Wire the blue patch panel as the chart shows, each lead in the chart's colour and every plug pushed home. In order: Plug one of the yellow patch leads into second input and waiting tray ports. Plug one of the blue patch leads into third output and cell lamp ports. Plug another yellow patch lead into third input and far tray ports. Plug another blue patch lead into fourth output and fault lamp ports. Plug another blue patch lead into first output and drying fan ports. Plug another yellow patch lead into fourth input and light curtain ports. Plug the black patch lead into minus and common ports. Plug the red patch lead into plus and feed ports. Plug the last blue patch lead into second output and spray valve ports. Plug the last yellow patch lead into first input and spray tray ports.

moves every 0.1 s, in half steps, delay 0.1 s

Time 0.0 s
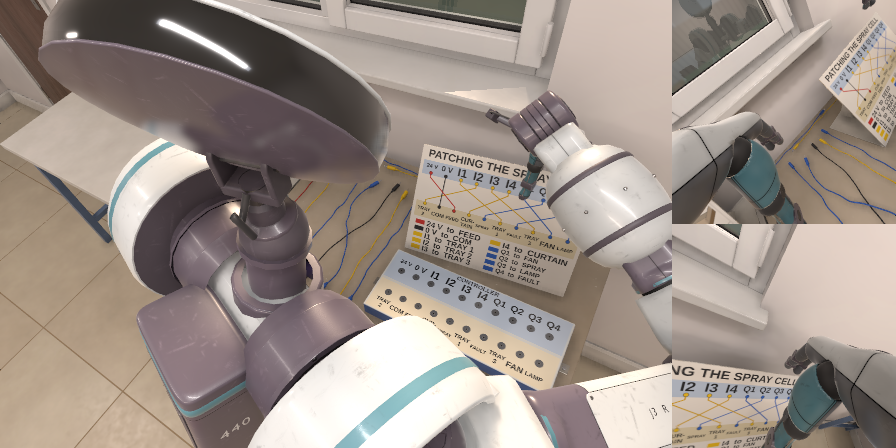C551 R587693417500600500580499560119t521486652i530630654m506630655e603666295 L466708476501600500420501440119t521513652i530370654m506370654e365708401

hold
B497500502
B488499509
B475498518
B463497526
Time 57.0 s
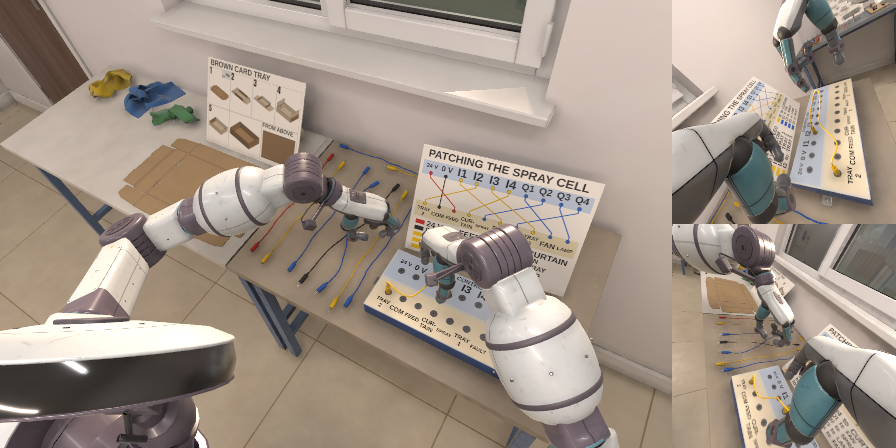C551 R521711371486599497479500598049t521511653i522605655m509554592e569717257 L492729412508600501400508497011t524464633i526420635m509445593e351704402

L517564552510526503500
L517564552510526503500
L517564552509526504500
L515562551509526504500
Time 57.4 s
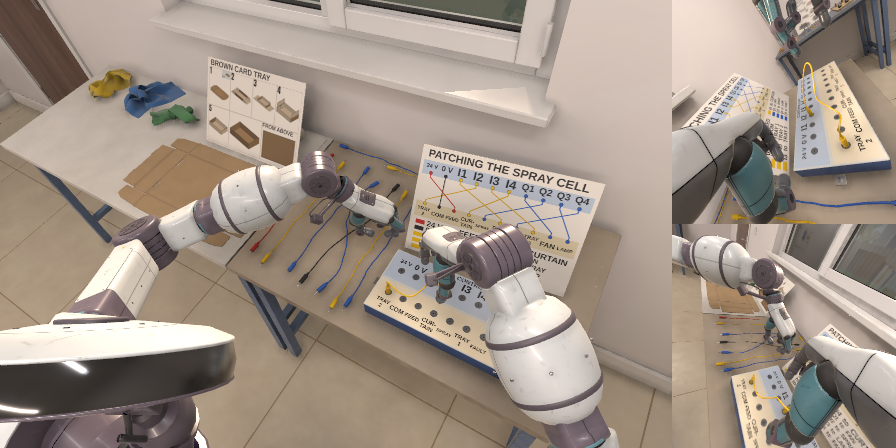C551 R521711371487599497479500598049t521511653i522605655m509554592e569717257 L496745425506600507402504520011t524464633i526420635m509445593e360707403

R500500500 L513556547510522503500
L512548538508518503500
L510534527506514502500
L506522519504510501500
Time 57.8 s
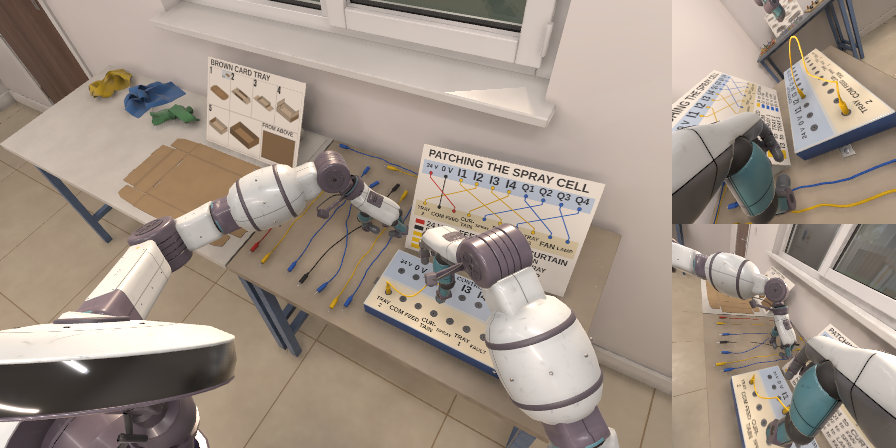C551 R521711371487599497479500598049t521511653i522605655m509554592e569717257 L499754433505599512406501533011t524464633i526420635m509445593e366709403

L501512508
hold
hold
hold
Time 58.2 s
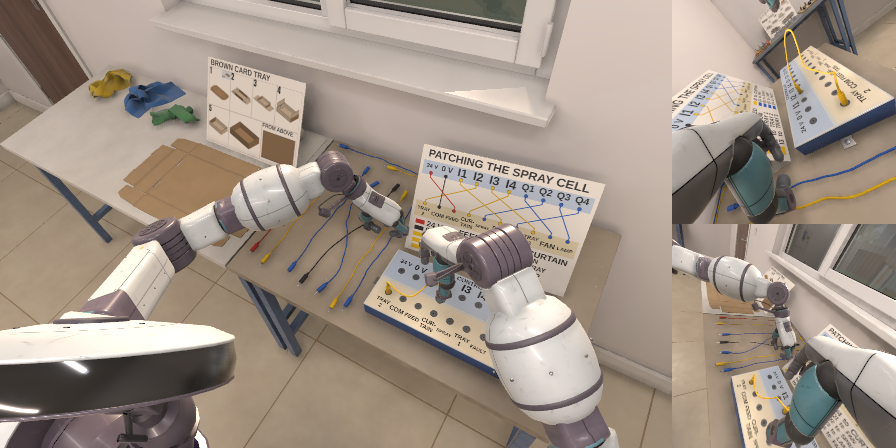C551 R521711371486599497479500598049t521511653i522605655m509554592e569717257 L499756435505599513407500536011t524464633i526420635m509445593e368709403

hold
Rt500503497i500497496 L500512500
Rt501507490i501493490 L500526503e501502498
Rt502511483i502491486 L500544503
Rt502509484i502492485 L500552503
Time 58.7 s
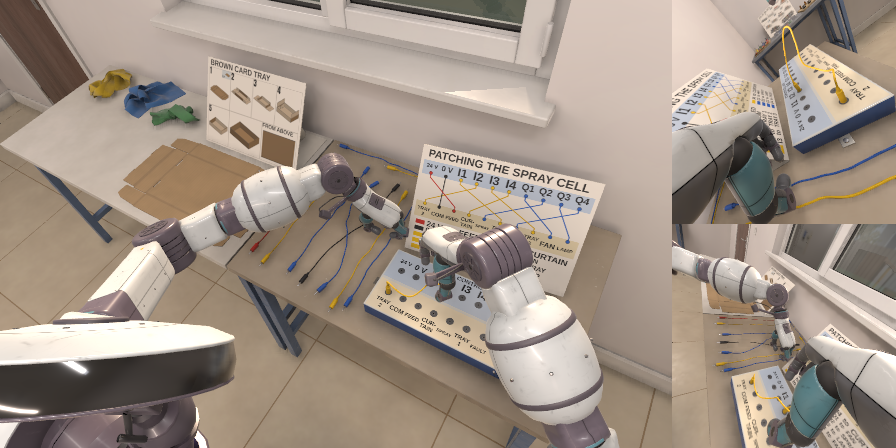C551 R521711371486599497479500598042t522515650i522600650m509554592e569717257 L499759435505599513407500536011t524464633i526420635m509445593e368710402

Rt501508490i502492491 L500554500
Rt501508496i501497496 L500544503
Rt500503499i500497499 L500536500
Ri500496500 L498526499
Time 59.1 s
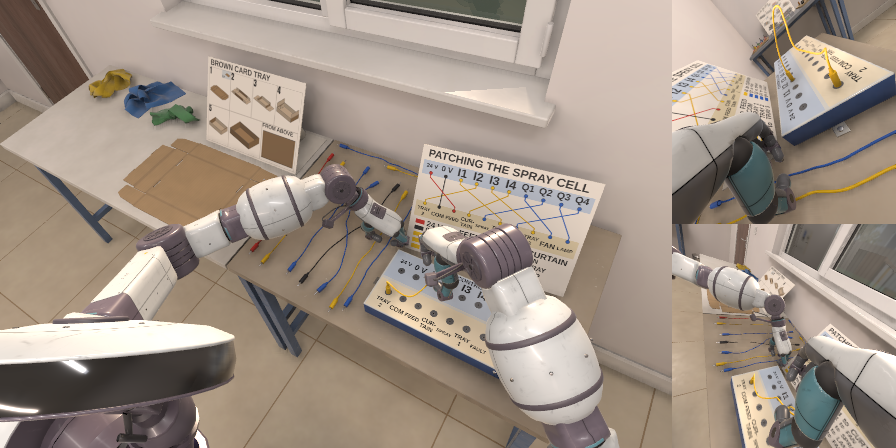C551 R521711371486599497479500598025t524527634i525590636m509554592e569717257 L500769436505599513407501536011t524464633i526420635m509445593e369714400

L500514500
Rt500502500 L500510500
Rt500502499i500498499
Rt501504499i501496499m500500497
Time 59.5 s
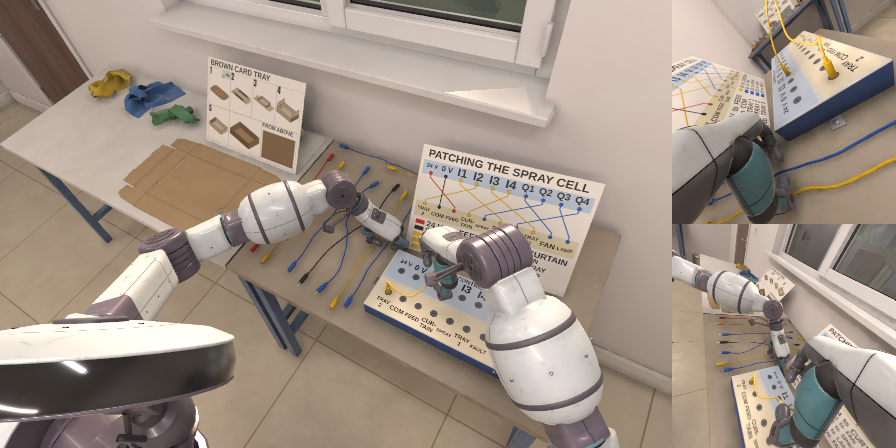C551 R521711371486599497479500598022t524528634i525586636m509554592e569717257 L499773436506599513407501536011t524464633i526420635m509445593e369716399

Rt500501500i500500499m500500501
Ri500501500m500500501 L500502500
Lt500498500i500501501
Lt500495500i500504501
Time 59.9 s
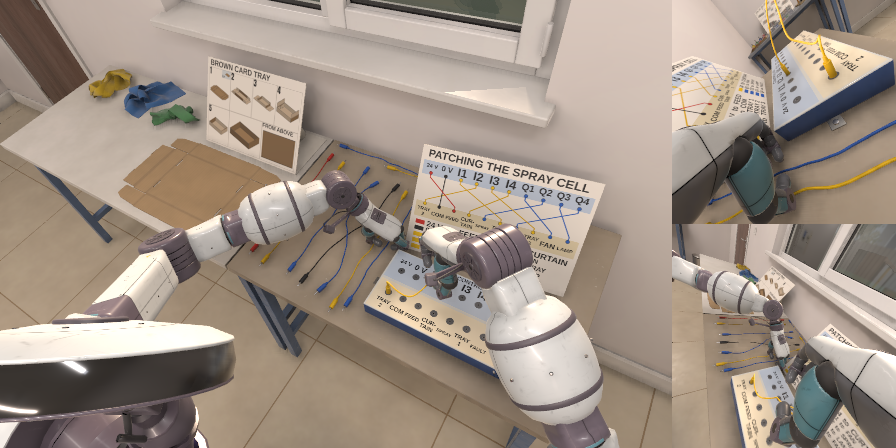C551 R521711371486599497479500598019t524530633i525585635m509554593e569717257 L500774436506599513407501536010t524464633i526420635m509445593e369716399

hold
Li500505500
Lt500498500i501505500
Lt500498500i501505500
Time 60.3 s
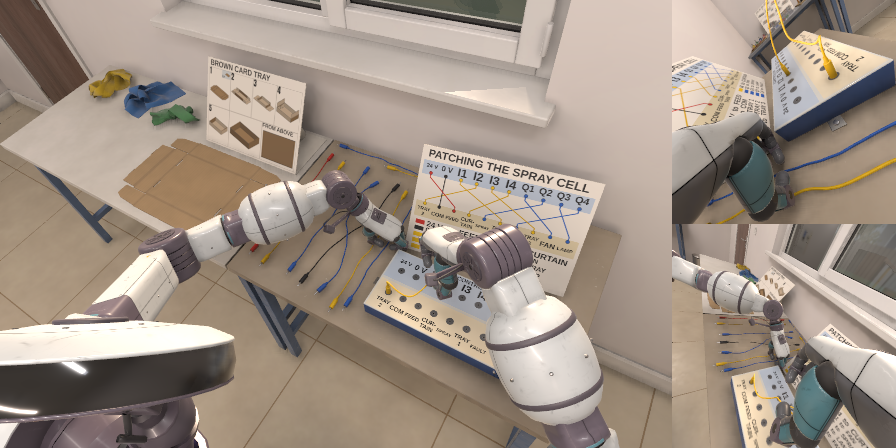C551 R521711371486599497479500598019t524530633i525585635m509554593e569717257 L500773435506599513407501536003t524459633i527425635m509445593e369716399

Lt500497500i500505500
Lt500496500i500504501
Lt500496500i500504501
Lt500496500i500504501
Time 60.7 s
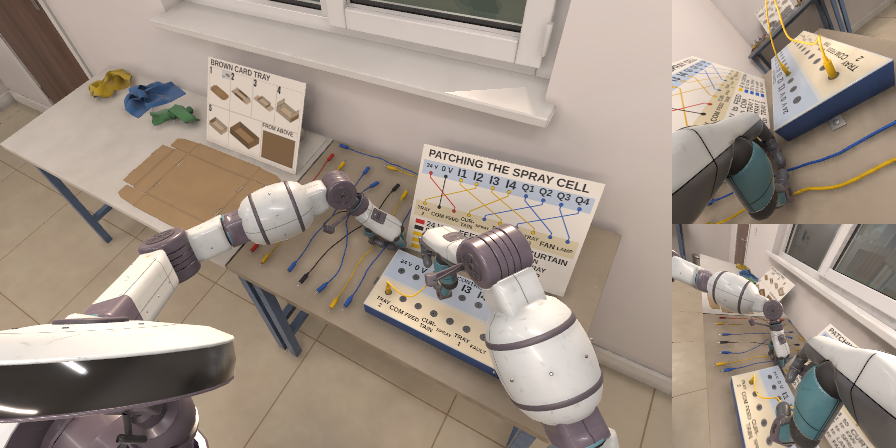C551 R521711371486599497479500598019t524530633i525585635m509554593e569717257 L500773435506599513407501536000t524455633i527431635m509445593e369716399

Lt500496500i500504500
Lt500496500i500502500
Lt500496500i501504499
L500498500t500495499i501504499
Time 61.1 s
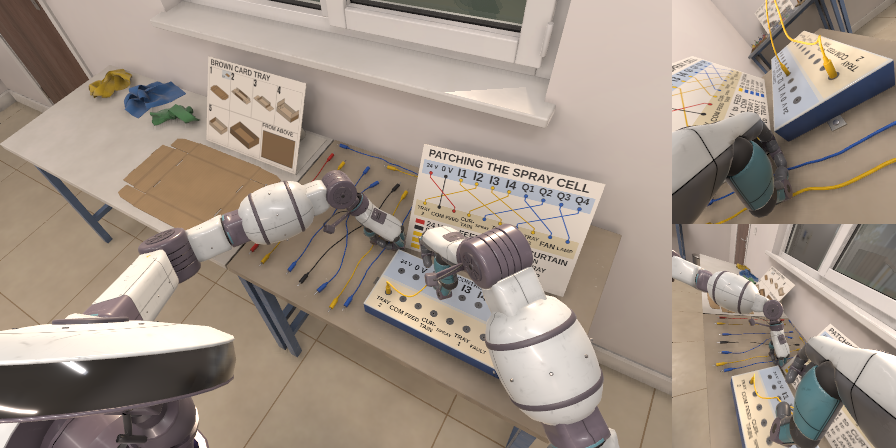C551 R521711371486599497479500598019t524530633i525585635m509554593e569717257 L500773435505599513407501536000t524451634i528434635m509445593e369716399

L500492500t500495499
L499480502t500497498i500502499m500500499
L498468503t500495497i500505497m500501496
L495456504t500496497i500504497
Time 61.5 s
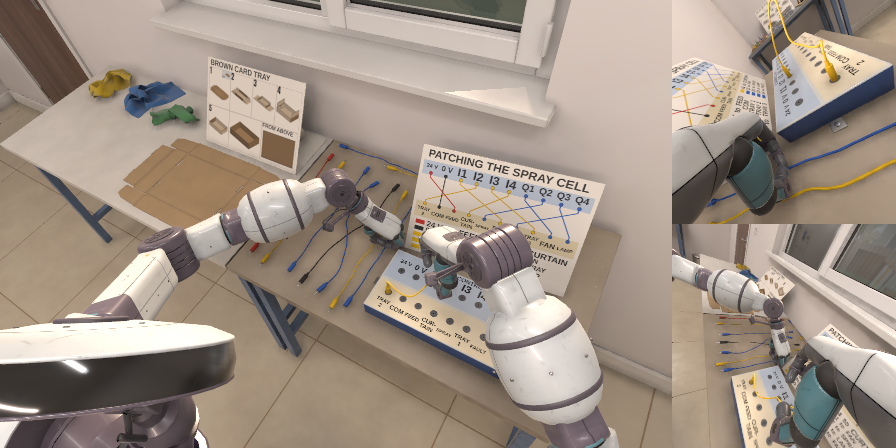C551 R521711371486599497479500598019t524530633i525585635m509554593e569717257 L499770436505599513407500536000t524450634i528435636m509445592e369714400

L492452504t501497498i501503498m500500496
L491454506m500500496e488476513
L492462504
L495472504m500500498
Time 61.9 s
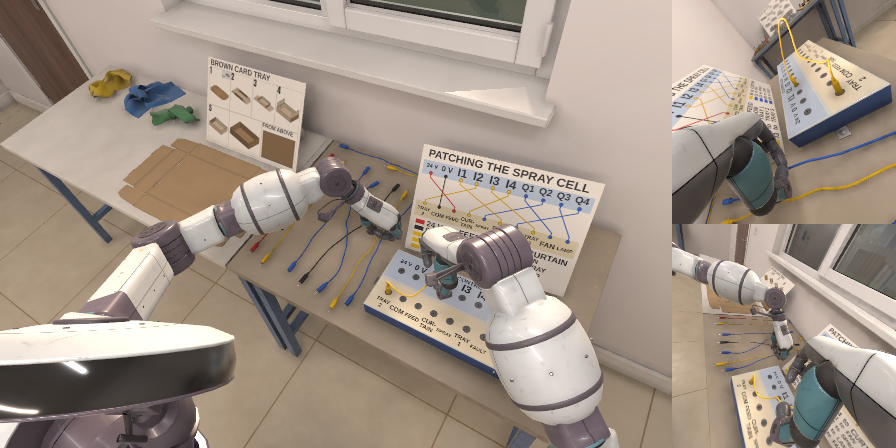C551 R521711371486599497479500598019t524530633i525585635m509554593e569717257 L498761436506599513407500536000t524451634i528435636m509446587e367711402

L496480502
hold
hold
hold
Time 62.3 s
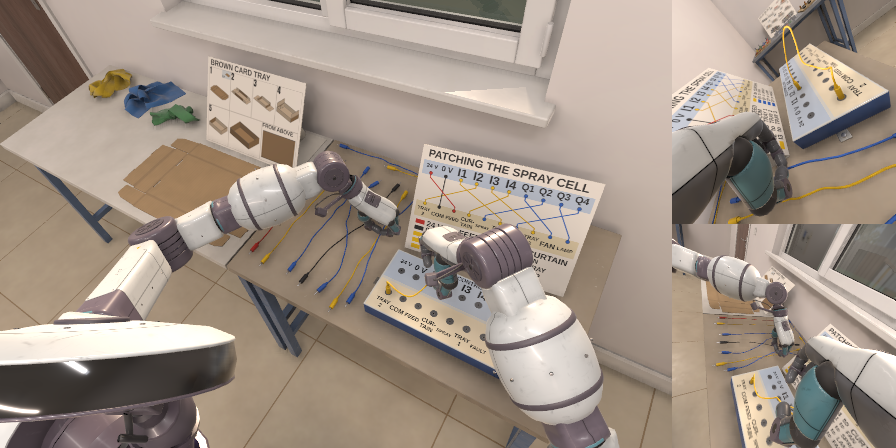C551 R521711371486599497479500598019t524530633i525585635m509554593e569717257 L497758437505599513407500536000t524451634i528435636m509446586e366709403

hold
hold
hold
hold
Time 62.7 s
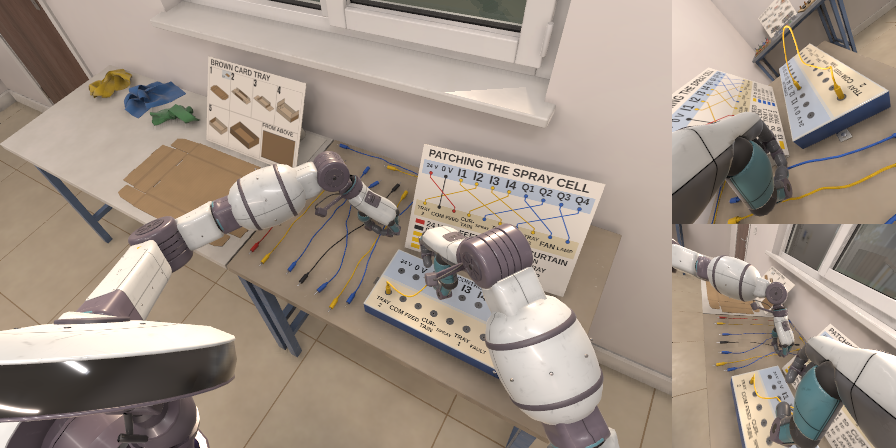C551 R521711371486599497479500598019t524530633i525585635m509554593e569717257 L497758437505599513407500536000t524451634i528435636m509446586e366709403

R506504499499502502500 L501490498
R511510498499506502500 L502480497
R520518497500508503500 L505464494
R527524497499510504500 L507452488
